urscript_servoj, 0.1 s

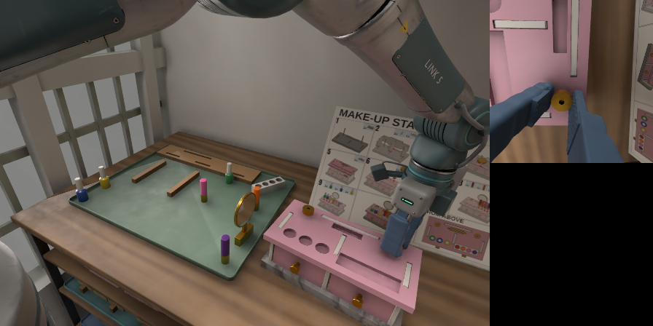R joints 38 63 60 1 56 70, 597 -442 110, 1 0 -100, 95 -32 1, 24. Torso joints 298. Base. Camera 111 -376 483, 75 44 -49, 52 -85 4
servoj([0.6664, 1.1073, 1.0471, 0.0142, 0.9765, 1.2207])
rq_move(186)
set_torso([0.298])
set_base([0.000, 0.000, 0.0000])

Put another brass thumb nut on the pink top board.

servoj([0.6706, 1.1059, 1.0500, -0.0035, 0.9710, 1.7673])
rq_move(254)
set_base([0.000, 0.000, 0.0001])
